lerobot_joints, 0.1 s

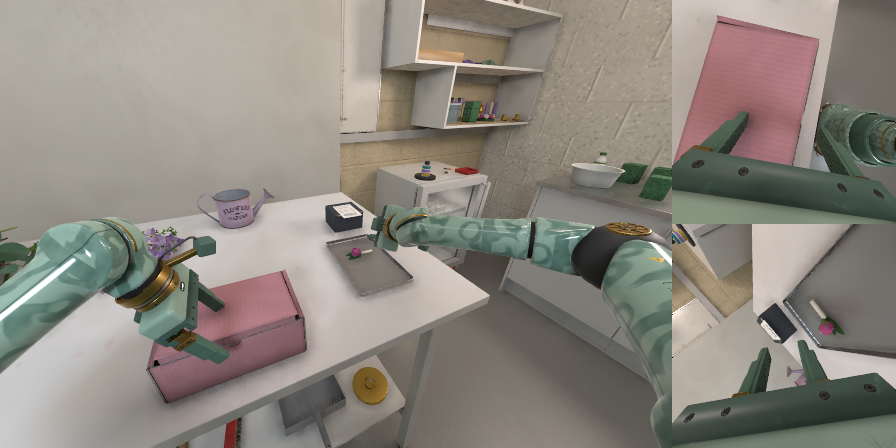R joints 100 60 -101 91 43 -49 20, 699 -409 1023, 87 -15 -46, -35 46 -82, 38. L joints 77 22 -55 96 115 -112 11, 517 24 1014, 7 -44 -89, -100 -1 -8, 95. Torso joints 294. Base. Head -24 27. Camera 167 -38 1359, 81 -37 -45, -41 -91 0
{"right_j1.pos": 100.0, "right_j2.pos": 59.8, "right_j3.pos": -100.9, "right_j4.pos": 90.8, "right_j5.pos": 43.2, "right_j6.pos": -49.1, "right_j7.pos": 19.8, "right_grip.pos": 35, "left_j1.pos": 77.4, "left_j2.pos": 22.1, "left_j3.pos": -54.9, "left_j4.pos": 96.4, "left_j5.pos": 114.7, "left_j6.pos": -111.6, "left_j7.pos": 10.8, "left_grip.pos": 87, "t1.pos": 293.7, "forward.pos": 0.0, "left.pos": 0.0, "turn_left.pos": 0.0, "pan.pos": -24.4, "tilt.pos": 26.8}

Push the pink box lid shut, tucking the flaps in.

{"right_j1.pos": 99.9, "right_j2.pos": 57.4, "right_j3.pos": -105.0, "right_j4.pos": 78.1, "right_j5.pos": 39.9, "right_j6.pos": -35.1, "right_j7.pos": 0.8, "right_grip.pos": 35, "left_j1.pos": 76.0, "left_j2.pos": 22.2, "left_j3.pos": -55.1, "left_j4.pos": 96.6, "left_j5.pos": 113.3, "left_j6.pos": -110.8, "left_j7.pos": 10.1, "left_grip.pos": 86, "t1.pos": 293.6, "forward.pos": 0.0, "left.pos": 0.2, "turn_left.pos": 0.0, "pan.pos": -24.4, "tilt.pos": 26.8}
